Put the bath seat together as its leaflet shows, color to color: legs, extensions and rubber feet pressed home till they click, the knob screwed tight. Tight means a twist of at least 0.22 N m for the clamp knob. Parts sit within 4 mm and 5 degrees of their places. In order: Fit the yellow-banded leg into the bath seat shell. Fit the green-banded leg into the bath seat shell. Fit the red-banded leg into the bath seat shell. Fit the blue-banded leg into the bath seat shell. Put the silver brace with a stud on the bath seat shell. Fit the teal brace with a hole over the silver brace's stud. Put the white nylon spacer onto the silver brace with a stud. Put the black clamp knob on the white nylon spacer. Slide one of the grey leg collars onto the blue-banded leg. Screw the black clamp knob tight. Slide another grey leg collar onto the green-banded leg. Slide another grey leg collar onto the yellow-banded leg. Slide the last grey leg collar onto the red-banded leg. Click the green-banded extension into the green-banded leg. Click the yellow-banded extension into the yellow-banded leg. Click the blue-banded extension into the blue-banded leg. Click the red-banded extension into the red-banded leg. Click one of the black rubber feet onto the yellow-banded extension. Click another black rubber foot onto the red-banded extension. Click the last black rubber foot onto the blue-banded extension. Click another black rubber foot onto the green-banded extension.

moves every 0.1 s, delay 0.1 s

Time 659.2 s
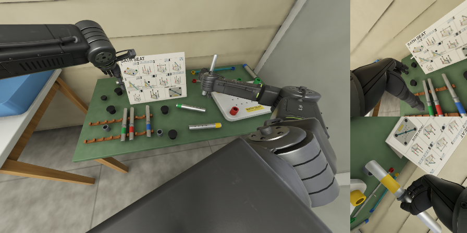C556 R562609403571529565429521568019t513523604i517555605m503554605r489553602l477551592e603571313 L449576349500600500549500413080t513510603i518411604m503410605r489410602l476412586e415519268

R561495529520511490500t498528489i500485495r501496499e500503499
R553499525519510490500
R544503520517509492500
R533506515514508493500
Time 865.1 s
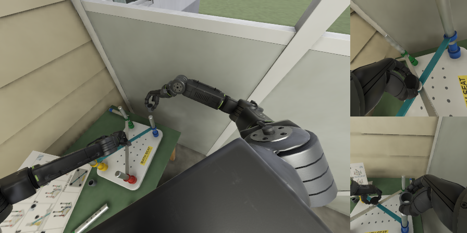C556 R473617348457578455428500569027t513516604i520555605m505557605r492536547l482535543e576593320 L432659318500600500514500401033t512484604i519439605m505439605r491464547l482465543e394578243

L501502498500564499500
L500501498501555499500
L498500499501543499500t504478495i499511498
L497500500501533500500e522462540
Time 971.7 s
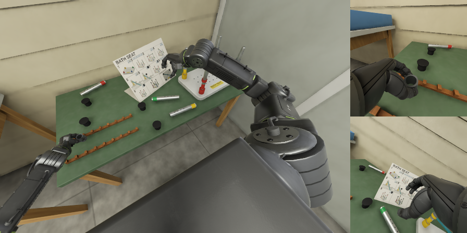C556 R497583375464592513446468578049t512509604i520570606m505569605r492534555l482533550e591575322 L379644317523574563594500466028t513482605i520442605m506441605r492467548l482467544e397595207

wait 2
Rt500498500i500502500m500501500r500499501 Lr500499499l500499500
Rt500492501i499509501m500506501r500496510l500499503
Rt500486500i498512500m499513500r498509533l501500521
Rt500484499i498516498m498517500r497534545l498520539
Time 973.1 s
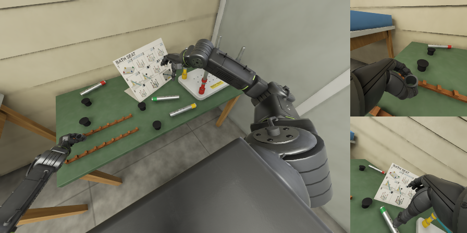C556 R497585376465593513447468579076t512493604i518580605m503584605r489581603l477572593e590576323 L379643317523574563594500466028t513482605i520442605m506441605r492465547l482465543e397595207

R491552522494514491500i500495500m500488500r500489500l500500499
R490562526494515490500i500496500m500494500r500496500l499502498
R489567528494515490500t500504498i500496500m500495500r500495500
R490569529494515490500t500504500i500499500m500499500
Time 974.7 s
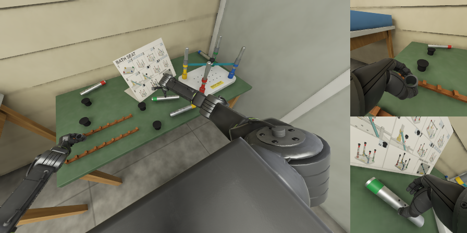C556 R488646402500600500488500599045t513511605i518568605m503568605r489568603l477571591e546593326 L379643316523574563594500466028t513482605i520442605m506441605r492465547l482465543e397595207

hold
hold
R501499499
R501501499
R501508499
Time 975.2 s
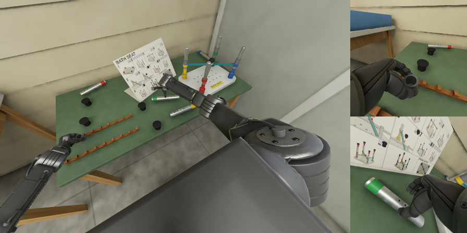C556 R488646402500600500489500599045t513510605i518568605m503568605r489568603l477571591e546593326 L379643316523574563594500466028t513482605i520442605m506441605r492465547l482465543e397595207

R501517499
R501524499
R501527498
R501523498501499500500
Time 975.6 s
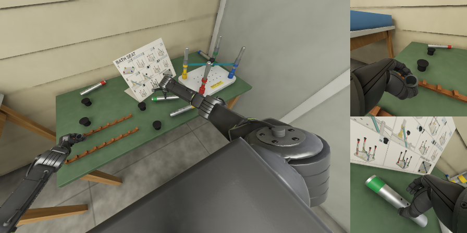C556 R488653402500600499489501599045t513510605i518568605m503568605r489568603l477571591e543594325 L379643316523574563594500466028t513482605i520442605m506441605r492465547l482465543e397595207

R501518499
R501511499
hold
hold
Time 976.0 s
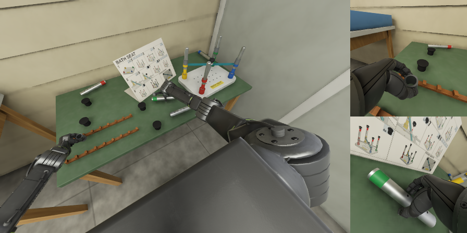C556 R489657402500600500488500599045t513510605i518568605m503568605r489568603l477571591e541595324 L379643316523574563594500466028t513482605i520442605m506441605r492465547l482465543e397595207

hold
hold
Rt500505500i500495500m500495500r500495500l500494500
hold
Rt500505500i500495500m500495500r500495500l500494500
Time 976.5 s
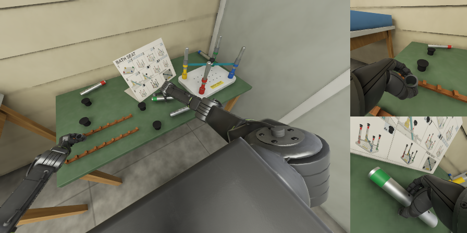C556 R489658402500600500488500599041t513512605i518566605m503566605r489566603l477567591e541595324 L379643316523574563594500466028t513482605i520442605m506441605r492465547l482465543e397595207

Rt500505500i500495500m500495500r500494500l500494500
Rt500505500i500495500m500495500r500494500l500494500
Rt500505500i500495500m500495500r500494500l500494500
Rt500505500i500495500m500495500r500494500l500494500
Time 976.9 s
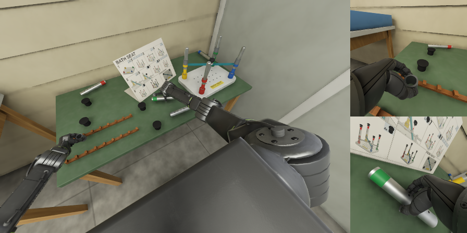C556 R489658402500600500488500599029t513518605i518560605m503560605r489559603l476560591e541595324 L379643316523574563594500466028t513482605i520442605m506441605r492465547l482465543e397595207

Rt500502499i500499500m500499500r500499499
Rt501513497i500495499m500498499r500497499
Rt502525492i500490497m500495498r500496499
Rt503531488i499485495m501492497
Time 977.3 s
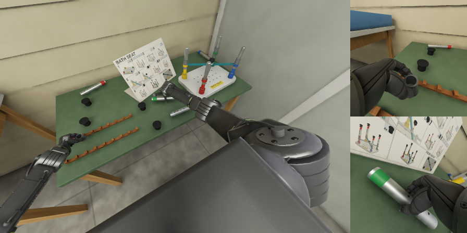C556 R489658402500600500488500599027t513519605i518558605m503558605r489558602l476555591e541595324 L379643316523574563594500466028t513482605i520442605m506441605r492465547l482465543e397595207

Rt502529489r501495499
R500497499t502529489i499483495m501491497
R501493499r501494498e501496504
R501489499t501528489e504495504
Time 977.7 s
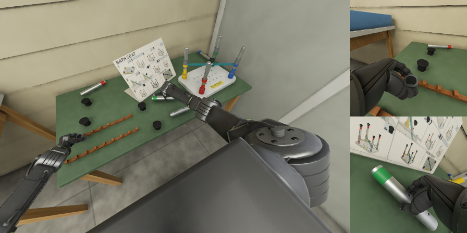C556 R489658402500600500488500599025t514521604i517559605m504558605r490557603l476555591e542595324 L379643316523574563594500466028t513482605i520442605m506441605r492465547l482465543e397595207

R501485499m500491497r500495499e506495505
R500478499
R501470500
R501464500
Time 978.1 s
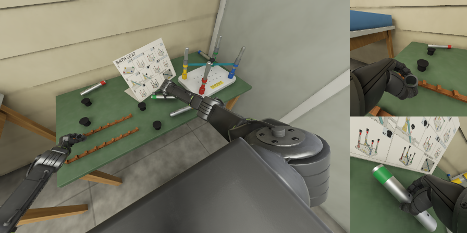C556 R489653402500600501488499599025t514521604i517559605m503558605r489557603l476555591e545594326 L379644316523574563594500466028t513482605i520442605m506441605r492465547l482465543e397595207

R501463499
R501470499
R500480499t499528489r501495498
hold
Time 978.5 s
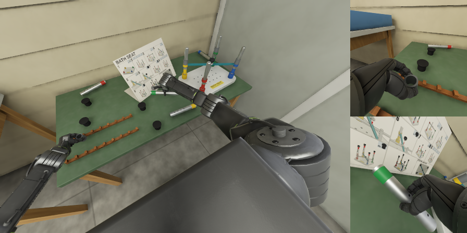C556 R489643402500600501488499599025t514521604i517559605m503558605r489557603l476555591e548592327 L379643316523574563594500466028t513482605i520442605m506441605r492465547l482465543e397595207

hold
R501498499
hold
hold
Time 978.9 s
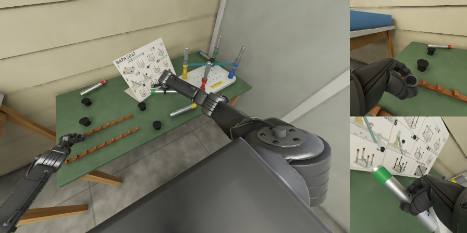C556 R489641402500600500488500599025t514521604i517558605m503558605r489557602l476555591e548591327 L379643316523574563594500466028t513482605i520442605m506441605r492465547l482465543e397595207

R498488503502497500500 L505495502501503499500
R494476508504493500500 L510490505503506498500e494492503
R490458513507487500500 L518483510504510496500
R488445516509483500500 L523479513505513495500t501487497i500504499m499507498r500499500
R489435517511480500500t498528489r500496499 L523480512505513495500
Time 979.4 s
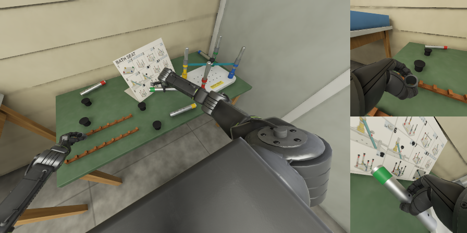C556 R486632405500600506477494597025t514521604i517558605m503558605r489557602l476555591e548588329 L384640319530571563591498459028t513482605i520442605m506441605r492465547l482465543e395592208

R489430516512479500500 L519484509504512495500t501486496m499508498
R490428514513479499500 L512489505t501484496i500506499
R491427512514479499500e508472513 L506493502502504498500m500509497
R493426509515480498500 L503497500m500510497
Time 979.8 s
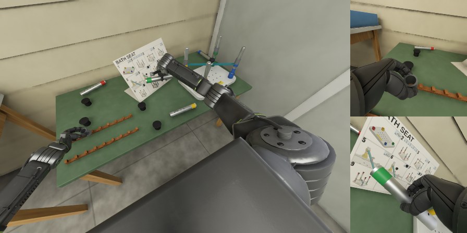C556 R483613410498599517459484590025t512521604i517558605m503558605r489557602l476555591e551581333 L388636321539568562586496450027t514481604i520442605m505441606r492464547l482465543e393590208

R495426507515480498500
R497427504516480498500 Lt500484496
R499430502515481498500
R500440500514484498500
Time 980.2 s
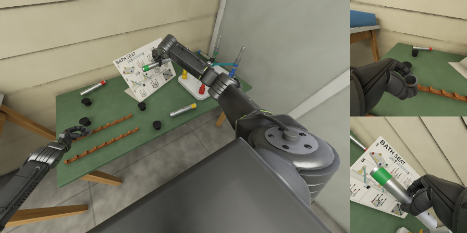C556 R481591413495595532440472575025t512521604i517558605m503558605r489557602l476555591e554573336 L389635322540567562586496449027t514481604i521442605m505441606r492464547l482465543e393590208

R501452499511488498500
R501470499507493499500
R501484499
hold
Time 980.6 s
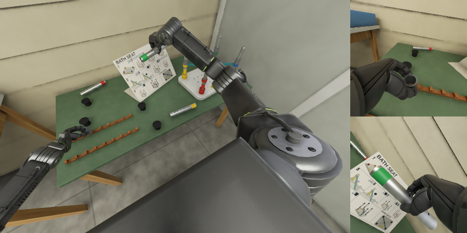C556 R480576414492591541431465563025t512521604i517558605m503558605r489557602l476555591e556569337 L389635322540567562586496449027t513481604i521442605m505441606r492464547l482465543e393590208

hold
hold
hold
B500498500
B500493500
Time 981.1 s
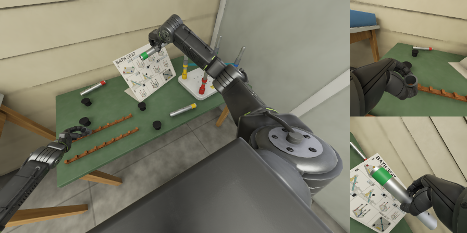C556 R481575414492590542431465563025t512521604i517558605m503558605r489557602l476555591e556569337 L389635322540567562586496449027t513481604i521442605m505441606r492464547l482465543e393590208

B500484500
B501475501
B501467501
Li498507498m500510496 B501460501
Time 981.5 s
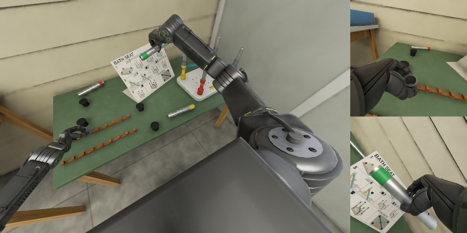C556 R481575414492590542431465563025t512521604i517558605m503558605r489557602l476555591e559569339 L389635322540567562586496449027t513481604i521442605m505441606r492464547l482465543e395590210

B501452501
B502446501
B502440501
B502435502
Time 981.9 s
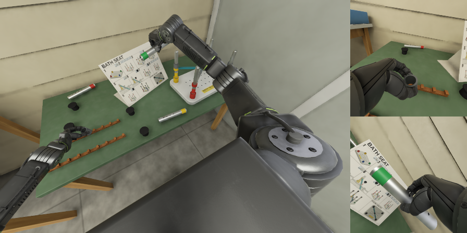C556 R481575414492590542431465563025t512521604i517558605m503558605r489557602l476555591e559569339 L389635322540567562586496449027t513481604i520443605m505442605r492464547l482465543e396590210

B502431502
B502428502
B502426502
B503425502
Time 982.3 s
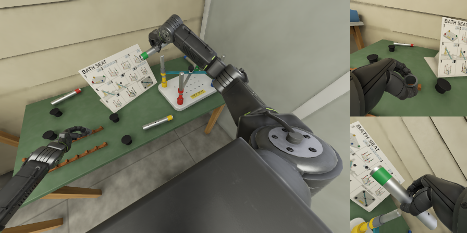C556 R481575414492590542431465563025t512521604i517558605m503558605r489557602l476555591e560569339 L389635322540567562586496449027t513481604i520443605m505442605r492464547l482465543e397590210

B503426501
B502427501
B502428502
B502431502
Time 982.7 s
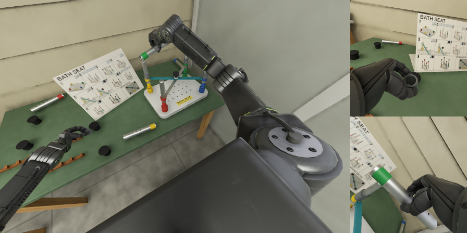C556 R480576414492590542431465563025t512521604i517558605m503558605r489557602l476555591e559569339 L389635321540567562586496449027t513481604i520443605m505442605r492464547l482465543e396590210

B502436502
B502441501
Lt499484496i499506499m500509497 B502447501
B501453501
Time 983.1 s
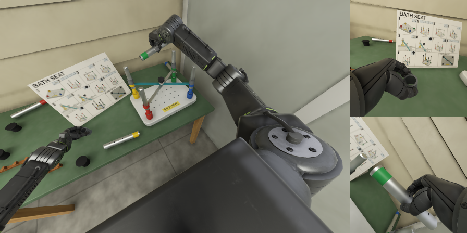C556 R480576414491590542431464563025t512521604i517558605m503558605r489557602l476555591e558569338 L388635321540567562586496449027t513481604i520443605m505442605r492464547l482465543e395590209

B501461501
B501468501
B501477501
B500485500
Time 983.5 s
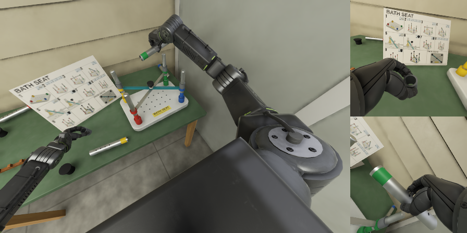C556 R480576414491590542431464563025t512521604i517558605m503558605r489557602l476555591e556569337 L388635321540567562586496449027t512481604i520442605m505441605r492464547l482465543e393590208

hold
hold
hold
hold
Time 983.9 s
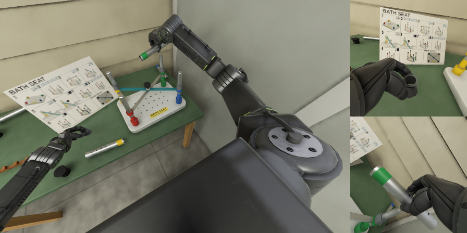C556 R480575414492590542431464563025t512521604i517558605m503558605r489557602l476555591e556569337 L389635322540567562586496449027t512481604i520442605m505441605r492464547l482465543e393590208

hold
hold
hold
hold
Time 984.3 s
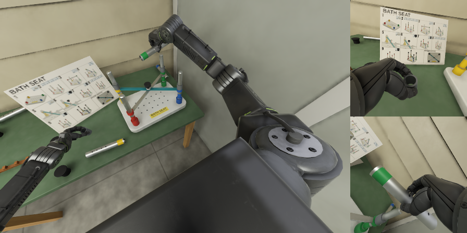C556 R481576414492590542431465563025t512521604i517558605m503558605r489557602l476555591e556569337 L389635322540567562586496449027t512481604i520442605m505441605r492464547l482465543e393590208

L507492502500503501500
L514483505499507501500
L525469510499511502500
L534458514499514503500
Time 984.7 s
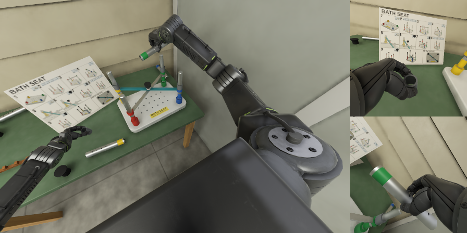C556 R481576414492590542431465563025t512521604i517558605m503558605r489557602l476555591e556569337 L391633323541568561584497446027t512481604i520442605m505441605r492464547l482465543e392588209

L541452517499515503500
L544449518498515503500
L546448518498515503500
L547448519498515503500
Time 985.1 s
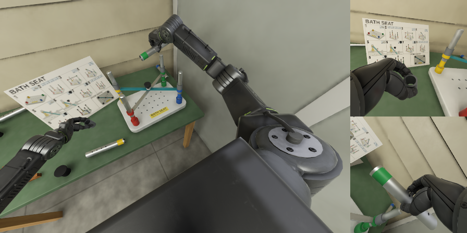C556 R481576414492590542431465563025t512521604i517558605m503558605r489557602l476555591e556569337 L403619328548570553575498434027t512481604i520442605m505441605r492464547l482465543e389582215

L547449519499516503500e496483532
L547449519499516503500e498483535
L548450519499516503500e500482538
L548450519498515503500t501484496i499507498m500510496
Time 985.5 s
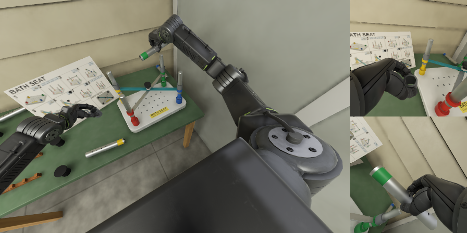C556 R481576414492590542431465563025t512521604i517558605m503558605r489557602l476555591e556569337 L417603334553573543564499423027t512481604i520442605m505441605r492464547l482465543e388578225

L550452520498516503500
L551453520498516503500
L553458521499517503500
L552465521499518503500
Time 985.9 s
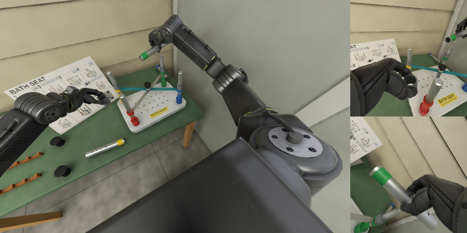C556 R481576414492590542431465563025t512521604i517558605m503558605r489557602l476555591e556569337 L435588340557576531548499412027t513481604i520443605m505441605r492464547l482465543e391573238

Rt499527490i501483494 L543480517499516503500
L530495512499513502500
L517503506
Rt500528490i499485496 L508504502500504501500
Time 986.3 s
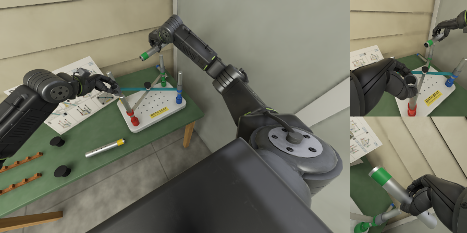C556 R481576414492590542431465563025t511520604i519557605m503558605r489558602l476555591e556569337 L446584345559578521535499406027t513481604i520443605m505441605r492464547l482465543e394570248

hold
Rt502529490i499486496r501494498
hold
hold
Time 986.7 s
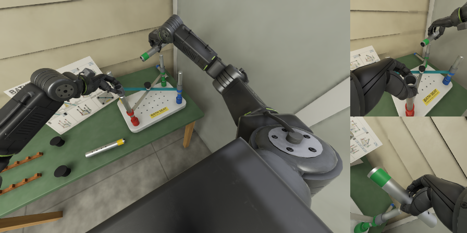C556 R481576414492590542431465563025t511520604i518557605m503558605r489558602l476555591e556569337 L447584345559578520533499406027t513481604i520443605m505441605r492464547l482465543e395571249

hold
L500499498
Rr500496499 L499499497
hold
hold
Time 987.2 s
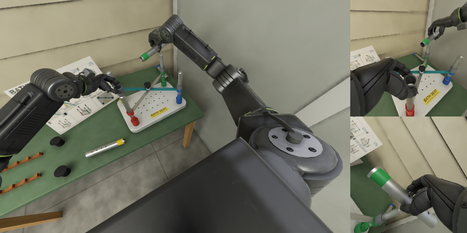C556 R481576414492590542431465563025t512520605i519557605m503558605r489558602l476555591e556569337 L446584345559578520533499406027t513481604i520443605m505441605r492464547l482465543e395571248

hold
hold
Rt503529489i499485495r501495499 L500501498500502501500
L500503497500503503500
L499507497
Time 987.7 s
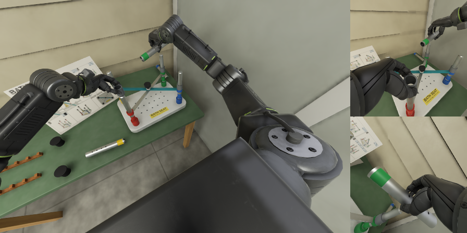C556 R481576414492590542431465563025t512520605i518557605m503558605r490558602l476555591e556569337 L446585345559578520532500405027t513481604i520443605m505441605r492464547l482465543e395571248

L500509497
L500511498
L500510498e500502499
L500507499
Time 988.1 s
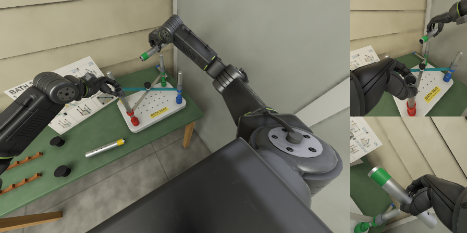C556 R481576414492590542431465563025t513520605i518557605m503558605r490557602l476555591e556569337 L446588344558579519531500405027t513481604i520443605m505441605r492464547l482465543e395572248

L500504499
hold
hold
hold
L500510498
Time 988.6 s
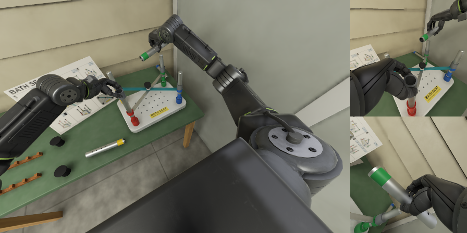C556 R481576414492590542431465563025t513520605i518557605m503558605r490557602l476555591e556569337 L446589344558579519531500405027t513481604i520443605m505441605r492464547l482465543e394572247

L501520498
L500531498
L500536499
L500538499
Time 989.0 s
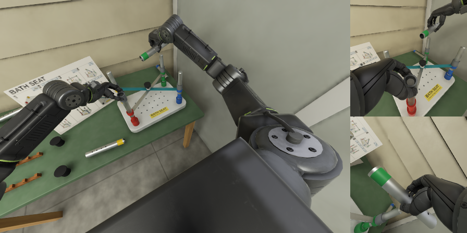C556 R481576414492590542431465563025t513520605i518557605m503558605r490557602l476555591e556569337 L446597344558579519531500405027t513481604i520443605m505441605r492464547l482465543e395575246

L501539499
L501539498
L501537498
Rt503529490 L500530498
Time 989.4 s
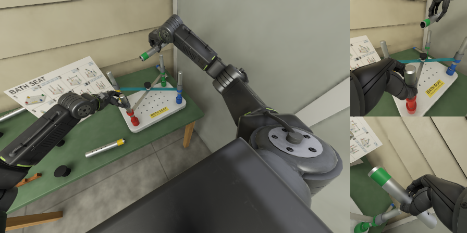C556 R481576414492590542431465563025t513520604i518557605m503558605r490557602l476555591e556569337 L446609344558579519531500405027t513481604i520443605m505441605r492464547l482465543e397581245

L500523499
L500516499e502504500
L500512499
L500508499
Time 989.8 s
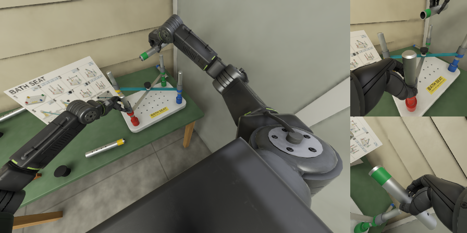C556 R481576414492590542431465563025t514520605i518557605m503557605r490557602l476555591e556569337 L446615344558579519531500405027t513481604i520443605m505441605r492464547l482465543e398583244

hold
L500501498
hold
hold
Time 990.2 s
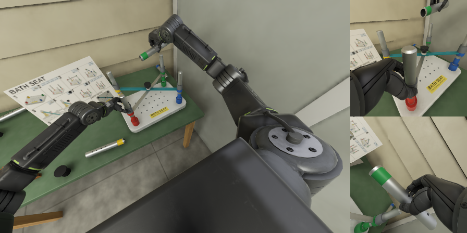C556 R481575414492590542431465563025t514520605i518557605m503557605r490557602l476555591e556568337 L446616344558579519531500405027t513481604i520443605m505441605r492464547l482465543e398583244

hold
Lt501492498i500504499m500505498
Lt500501500i500501500m500501500
Li500499500m500499500
Lt500501500i500498500m500498500
Lt500501500i500498500m500498500
Lt500502500i500497500m500497500
Lt500508500i500491500m500492500r500500501l500501501
Lt500507500i500491500r500503503l500502505
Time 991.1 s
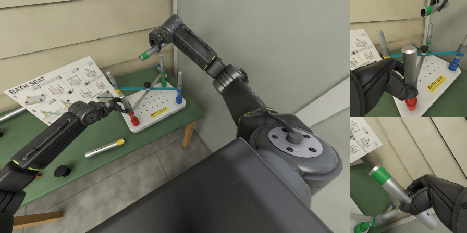C556 R481575414492590542431465563025t514520605i518557605m503557605r490557602l476555591e556569337 L446616344558579519531500405034t513485604i520439605m505437605r492464547l482465543e398583244

Lr500502505l500501504
Lm500498500r500501503
Lr500500502l500500501
Lr500500502l500500501
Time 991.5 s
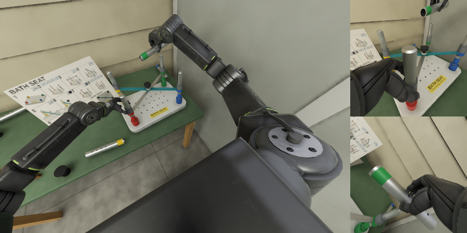C556 R481575414492590542431465563025t514520605i518557605m503557605r490557602l476555591e556569337 L446616344558579519531500405047t512491604i520431605m505431605r492466552l481467547e398583244

R500498499502500498500 L495499497
R500497500504500495500 L485499494r500500502l501500501
R500493501508500491500 L474498490r500500502l501500501
R499490503512500487500t501529489m500491496 L466495487l500500501
R499487505515500484500 L465490487l500500501
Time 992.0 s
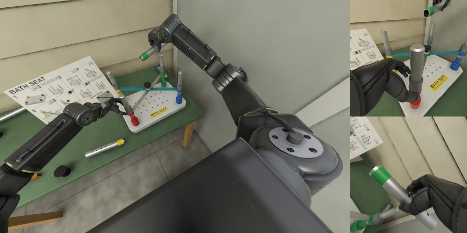C556 R481574415500587549427466560025t514520605i518557605m503557605r490557602l476555591e555568337 L438616342558580519531500405048t512491604i520431605m505431605r492466555l482467549e395582240

R499485507516501482500 L470484489r500500501
R500483509517501481500 L479484492
R500484509517501481500 L488488495
R501484510517500481500
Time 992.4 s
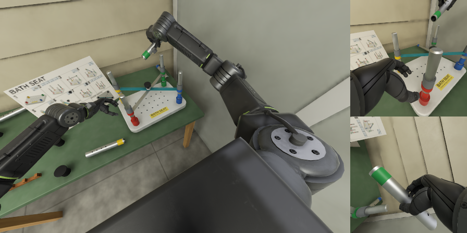C556 R481569418515577562422470556025t514520605i518557605m503557605r490557602l476555591e552565338 L432612340558579519531500405048t512491604i520431605m505431605r492466555l482467549e392579236

R501485510517500481500
R501484510517500481500
R501486510517501481500
R501487511517501481500
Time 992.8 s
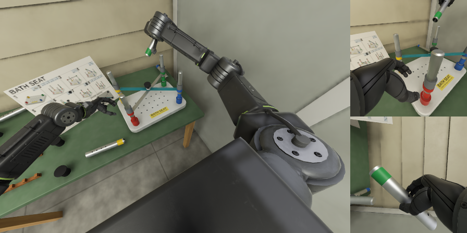C556 R482565422529560574417477551025t514520605i518557605m503557605r490557602l476555591e549562339 L432611339558579519531500405048t512491604i520431605m505431605r492466556l482467549e392579236

R501489511517501481500
R501490511517500481500
R501492510518500481500
R502494510518500481500t500529489m500492497
